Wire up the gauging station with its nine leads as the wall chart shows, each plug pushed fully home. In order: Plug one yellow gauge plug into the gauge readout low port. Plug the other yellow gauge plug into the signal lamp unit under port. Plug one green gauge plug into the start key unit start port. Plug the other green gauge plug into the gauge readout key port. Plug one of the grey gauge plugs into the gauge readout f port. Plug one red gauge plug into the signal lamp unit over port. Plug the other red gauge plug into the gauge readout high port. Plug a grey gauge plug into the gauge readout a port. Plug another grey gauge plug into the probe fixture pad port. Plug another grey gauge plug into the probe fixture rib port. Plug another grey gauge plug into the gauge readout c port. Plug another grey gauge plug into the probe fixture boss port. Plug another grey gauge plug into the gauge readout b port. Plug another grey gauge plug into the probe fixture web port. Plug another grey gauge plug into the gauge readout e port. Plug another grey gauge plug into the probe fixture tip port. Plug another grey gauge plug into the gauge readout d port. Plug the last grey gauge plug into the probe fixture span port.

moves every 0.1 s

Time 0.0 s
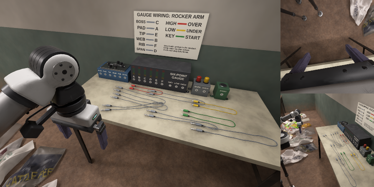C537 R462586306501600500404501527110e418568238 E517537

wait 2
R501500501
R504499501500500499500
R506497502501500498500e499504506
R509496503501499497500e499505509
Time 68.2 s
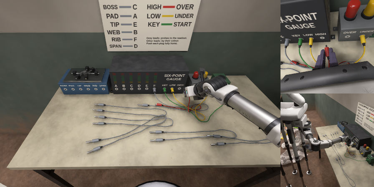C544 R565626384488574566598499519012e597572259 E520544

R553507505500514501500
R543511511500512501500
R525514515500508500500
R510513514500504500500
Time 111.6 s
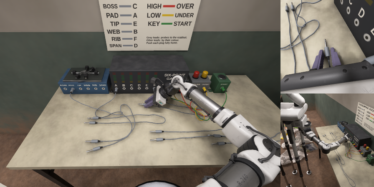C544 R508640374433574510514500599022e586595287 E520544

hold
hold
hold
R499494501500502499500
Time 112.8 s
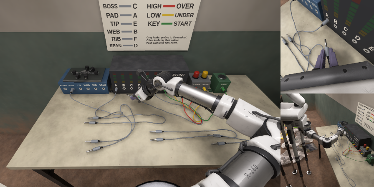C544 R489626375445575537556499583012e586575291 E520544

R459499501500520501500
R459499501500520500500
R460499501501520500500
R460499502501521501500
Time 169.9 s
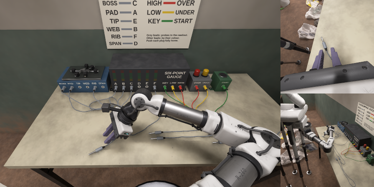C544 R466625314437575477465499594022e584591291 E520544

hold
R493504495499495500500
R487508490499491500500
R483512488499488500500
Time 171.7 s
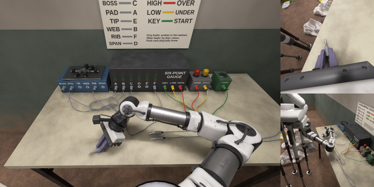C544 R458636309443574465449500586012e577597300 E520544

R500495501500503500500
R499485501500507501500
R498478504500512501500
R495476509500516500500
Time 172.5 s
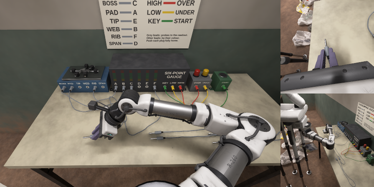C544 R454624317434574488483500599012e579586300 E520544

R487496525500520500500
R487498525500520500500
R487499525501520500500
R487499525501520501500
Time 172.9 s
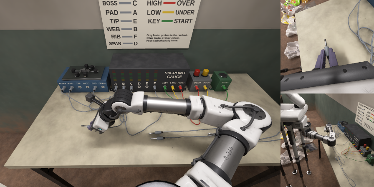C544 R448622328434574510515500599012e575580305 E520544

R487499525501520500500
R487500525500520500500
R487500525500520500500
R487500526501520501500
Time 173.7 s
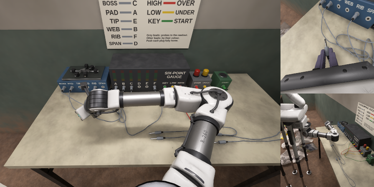C544 R438623348448575542563501577012e558579320 E520544

R487499525501520500500
R487499525501520500500
R488499525500520501500
R488499524500519501500
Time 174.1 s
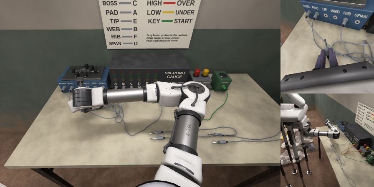C544 R432623359464575556585501553012e544580328 E520544

R488500525501519500500
R488501525501520500500
R489502525500520500500e464497512
R490503524500520500500
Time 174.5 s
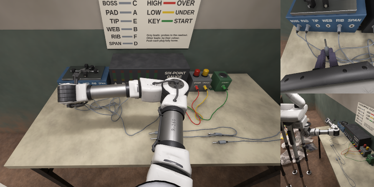C544 R427624370481575563596501528012e529580332 E520544

R492504524501519500500
R493507523501519500500
R495509522500515500500
R497510518500509500500
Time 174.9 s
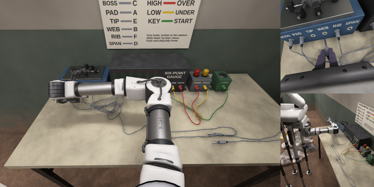C544 R425627378497575566600500505012e516580335 E520544

R499508513500504500500
R500504506
hold
hold
hold
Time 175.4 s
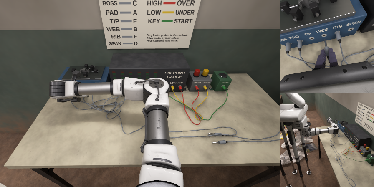C544 R425629381499575566600500502012e514582335 E520544

R499500505499501501500
R499499510499502501500
R499499511499501500500
R499499510
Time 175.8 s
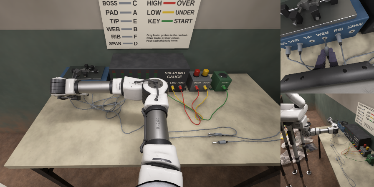C544 R424629384499576565600501500012e513582335 E520544

R500499511
R500499513
R500500514
R500500515
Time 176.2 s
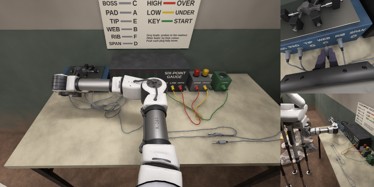C544 R424629388500576564600500500012e512582335 E520544

R500500515
R500501517
R500502515
hold
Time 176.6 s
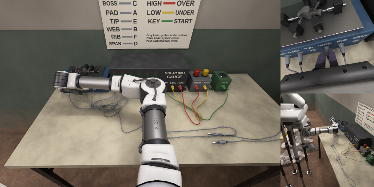C544 R424629393500577564600500500012e511582335 E520544

R500501510
hold
R500501507
R500501503
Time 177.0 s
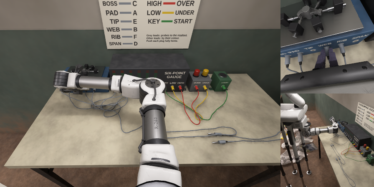C544 R424629393500577563600500500012e511582335 E520544

R500501502
hold
hold
R500500500500500500500
hold
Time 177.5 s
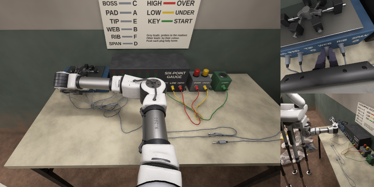C544 R424629392500576564600500500012e512582335 E520544

hold
hold
R500500500500500500510
hold
hold
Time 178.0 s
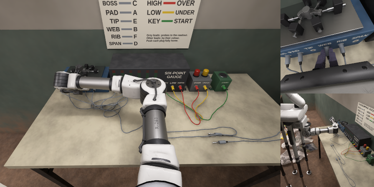C544 R424629392499577564600500500012e512582335 E520544

hold
hold
hold
R501497496
R503488487501498500500
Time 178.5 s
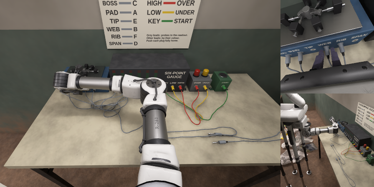C544 R424628391499577564600500501022e512581335 E520544

R510481479501493500500
R521482473500487500500
R532488472500483499500
R538494474500481499500
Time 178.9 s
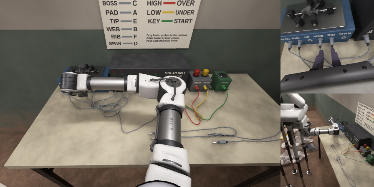C544 R432621382489576564599500517022e527578333 E520544

R541499477500481499500
R542501478499481499500
R542502478499481500500
R543502479499481500500
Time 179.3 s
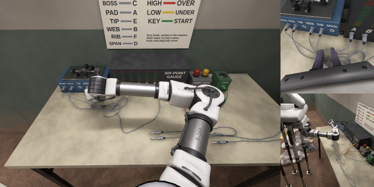C544 R451620371470575559589500546022e553579323 E520544

R543502479499481500500
R543501478499480499500
R542501478500480499500
R542501479500481500500
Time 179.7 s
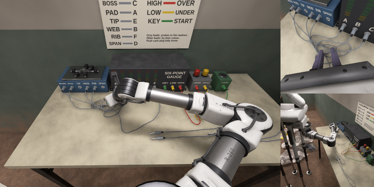C544 R466620364457575550575499566022e576580304 E520544

R543502479499481500500
R543501479499481500500
R543501479499481500500
R542501479499481500500e520514453
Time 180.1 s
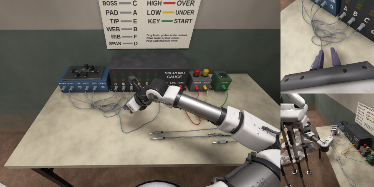C544 R484620355445575537555499584022e590582282 E520544

R542501479499480500500e515520456
R543501479499480500500e511522460
R543501478499480500500
R543502478499481500500
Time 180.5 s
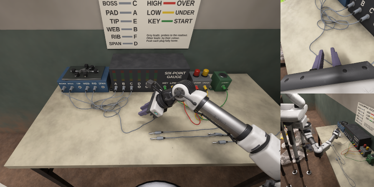C544 R504620345436574519526499596022e595590265 E520544

R543501479499481500500
R543501479499480500500
R543501478498480500500
R542503478498481499500
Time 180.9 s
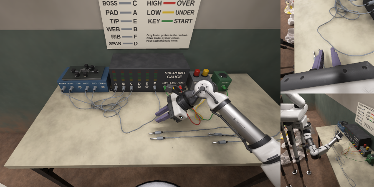C544 R522621336432574501500499600022e596594256 E520544

R536507480499483499500
R523513484499486500500
R511515489499491500500
R503510495499495499500
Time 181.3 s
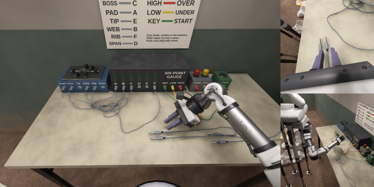C544 R530625330433574489483498598022e596597252 E520544

R501503499
hold
hold
R487508498499503500500
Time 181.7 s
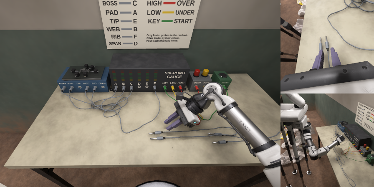C544 R530626330434574489482499598022e596597253 E520544

R475516496499505500500
R476521496
R486522498500502500500
R494518499
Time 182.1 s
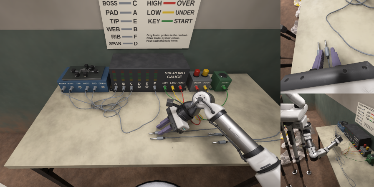C544 R521634329433574491487500599022e595601253 E520544

R498511499
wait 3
R500500500500500500478
hold
hold
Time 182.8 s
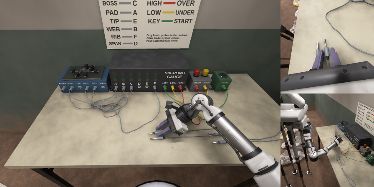C544 R521636329433574491487500599022e595603252 E520544

hold
hold
hold
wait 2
R500495500500502500500
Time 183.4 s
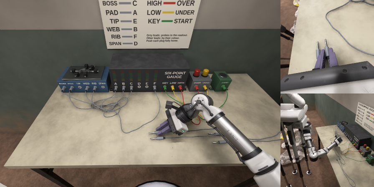C544 R521636329433574491487500599012e595603252 E520544

R500486501500507500500
R500479504500512500500
R499477507500517500500
R497479512500519500500
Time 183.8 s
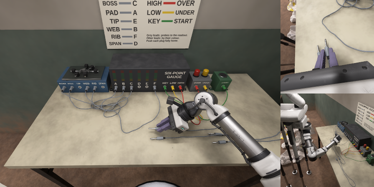C544 R521629330433574501503501600012e596600249 E520544

R496482516501520500500
R495486520501520500500
R495490522501520500500
R495493523501520500500
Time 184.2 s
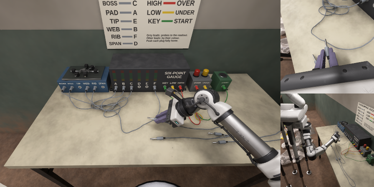C544 R519623337436575518527500596012e597595248 E520544

R495495524501520500500
R495497525501520500500
R494499525500520500500
R495500524500520500500
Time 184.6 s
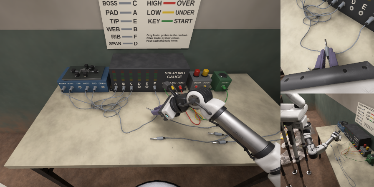C544 R517622348445575537557500582012e597590252 E520544

R495500524501520500500
R495500524501520500500
R495500524501520500500
R496500525501520500500
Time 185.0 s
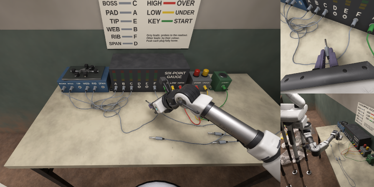C544 R515622358458575551578500563012e597584260 E520544

R496500525501521500500
R496500525500521500500
R496501524500520500500
R496503524501520500500
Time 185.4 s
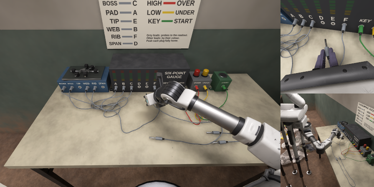C544 R513622369474575561592500538012e594582272 E520544

R497504524501520500500
R497505523501520500500
R498506522500520500500
R498508520500516500500
